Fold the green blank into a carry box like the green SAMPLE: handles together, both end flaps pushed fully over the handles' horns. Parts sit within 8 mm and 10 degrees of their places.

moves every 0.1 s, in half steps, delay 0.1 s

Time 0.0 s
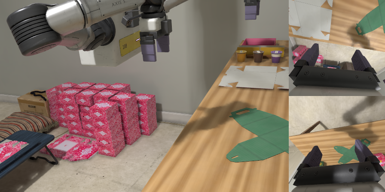C522 R502558469500600500542500591094e430525433 L597549544500600500458500409094e581515623

hold
B497500495
B488500481
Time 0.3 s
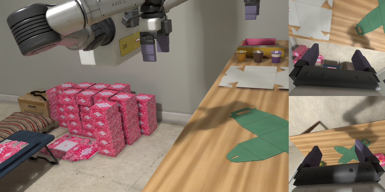C522 R502558469500600500542500591094e430525433 L597549544500600500458500409094e581515623

B476500463
B466500447
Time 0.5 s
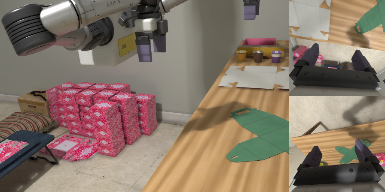C522 R497558469500600500545500589094e426525434 L595548541500600500455500411094e580515622

B459498437
B457496433
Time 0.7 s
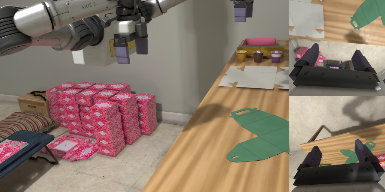C522 R480558469500600500552500585094e409525439 L583549533500600500448500415094e577515615

B459495436
B466494446
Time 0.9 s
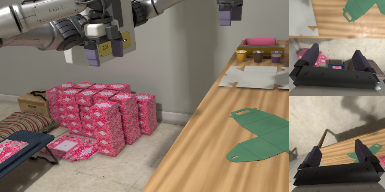C522 R459558471500600500560500580094e387525448 L569549524500600500439500420094e571515607

B476494461
B488497480
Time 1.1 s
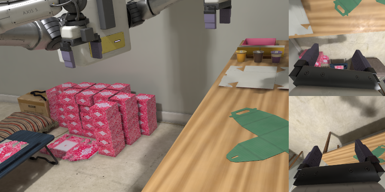C522 R444558473500600500566500575094e369525456 L557549518500600501434500425094e565515599

hold
hold
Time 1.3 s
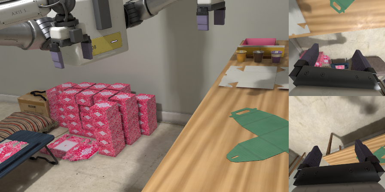C522 R439558473500600500568500573094e360525461 L553549516500600501432500427094e562515596

hold
hold
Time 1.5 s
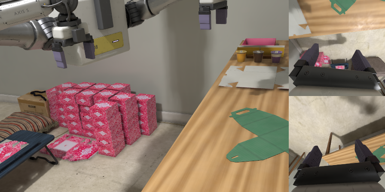C522 R441558473500600500568500574094e361525460 L555549516500600500432500426094e562515596

hold
hold
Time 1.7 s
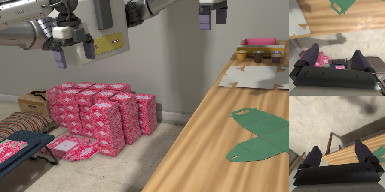C522 R441558473500600500568500574094e361525460 L554549516500600500432500426094e563515596

hold
hold
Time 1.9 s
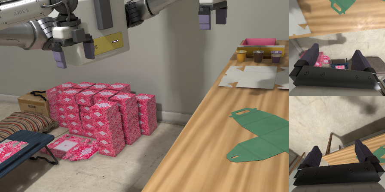C522 R441558473500600500568500574094e361525460 L554549516500600500432500426094e563515596

hold
R511508495494488495460 L504512498500494500460
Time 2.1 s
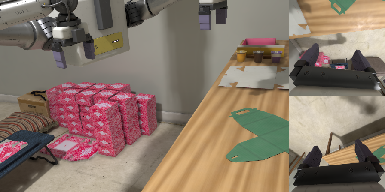C522 R441558473500600500568500574094e361525460 L554549516500600500432500427094e563515596

R526518492487476491460 L508526496500488500460
R539528487482462484460 L513542492500480500460
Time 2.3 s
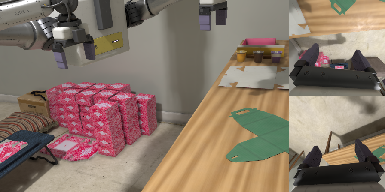C522 R441558473501600498566501575094e361525460 L555550516500600500433500426094e563515596

R549534484477452481460 L516550492500476500500
R553538482475448479460 L517556490500472500460
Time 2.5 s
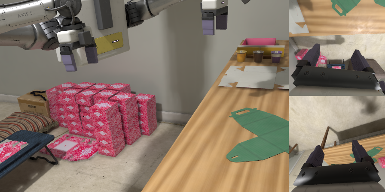C522 R447562471509599491552503585076e363526459 L556555515500600500440500420084e563517596

R555538483474446478460 L517554490500472500460
R555536483474446478460 L517554490500474500460
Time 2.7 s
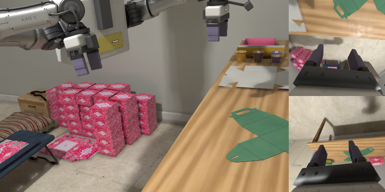C522 R452566469518597485535508593058e364527458 L558561514500600500449500414066e564520595

R555536486474446478466e506512495 L517554490500474500461e502520494
R555536486474448478500 L517556490500472500500
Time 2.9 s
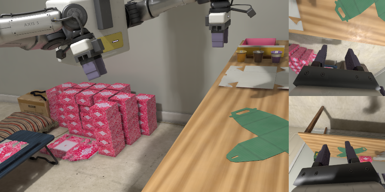C522 R458570468529594480518515597040e365529458 L560566513500600501457500410048e564523594

R555536486474448478500 L517554490498472499500
R555536486474446478500 L517556490498474499500
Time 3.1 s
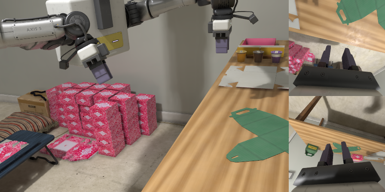C522 R464574466540589478501524597022e366530457 L562572512500600501466500406030e564525594

R554536487474446478500 L516554492500474500500
R550536489474448478500 L516556492500472500500
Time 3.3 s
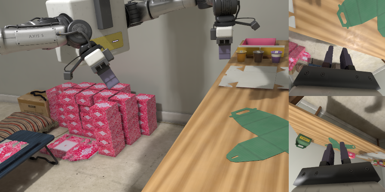C522 R469577465550584479484533593020e367532457 L564578511500600500475500403023e565528593

R544536490472450477500 L517554490500472500500
R538538493464458474500 L517556490500474500500
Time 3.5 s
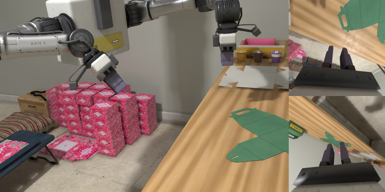C522 R475581464560578481471543585020e367535456 L565584510500600500485500401023e565531592

R528540493459468468500 L517554490500474500500e497524488
R520540497459476465500 L517554490498474499500e496522485
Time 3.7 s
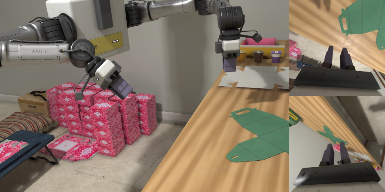C522 R478585463570569481464557574020e367538456 L567590509500600501495500400023e565535590

R514538501459478465500 L516550492498474499500e497522488
R513536502459478468500 L515548493500476500500
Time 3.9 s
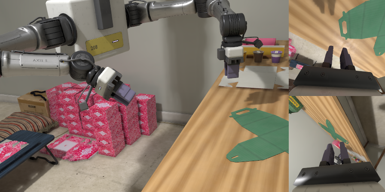C522 R480588463577560478465568565020e366542456 L568594508500600500502500400023e564537589

R510534503461478469500 L516546492500478500500
R509532501462480470500 L514544491500478500500
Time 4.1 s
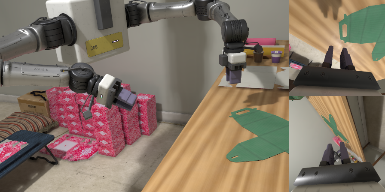C522 R482593463587544477471583548020e365547456 L570600507500600500513500401023e564539588

R509532501464482471500e498550506 L513544492500478500500
R510530503464482471500e504550505 L513542492500478500500
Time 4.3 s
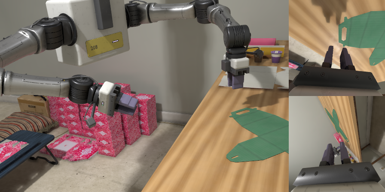C522 R482596463592532479477591535020e364553457 L572605506500600500521500402023e563542586

R511528505464480471500e501556508 L513542492498480499500
R509528504466482472500e501562513 L513540492498480499500
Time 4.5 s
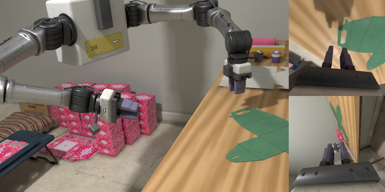C522 R484599464596520482485596522020e365558457 L573609506500600500528501404023e562545585

R505526504471484476500 L511536495500484500500
R504520505477488481500 L508526496500488500500
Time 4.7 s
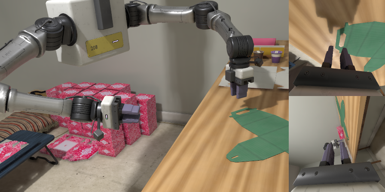C522 R484602464599509486493599510020e365564459 L574613505500600500535500406023e562548584

R502512504484492488500 L505518496500492500500
hold
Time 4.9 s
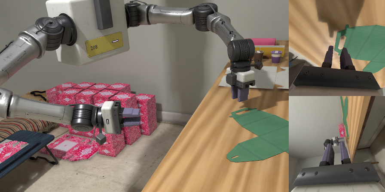C522 R485604464599502490499600502020e365568460 L575616505500600500538500408023e561550583

L501502498500498500500
R500500500
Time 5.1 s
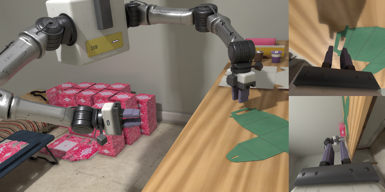C522 R485605465600500491500600500020e366569460 L575616504500600500540500408023e561550582

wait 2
L500502500
L502512501
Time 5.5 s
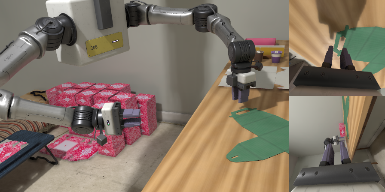C522 R485605464600500491500600500020e366569460 L575616504500600500540500408023e561550582

L500524503
L500532503500502500500
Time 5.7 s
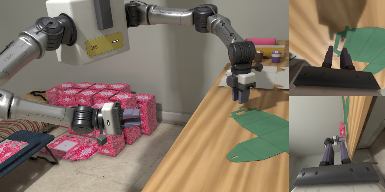C522 R485605464600500491500600500020e366569460 L576618504500600500540500408023e561551582

L500534503
L502534501
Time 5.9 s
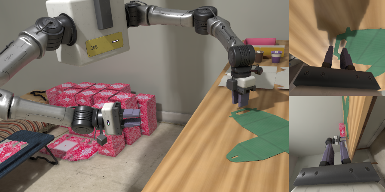C522 R485605465600500491500600500020e366569460 L576621505500600500539500408023e560553582

L500534500
L500526500
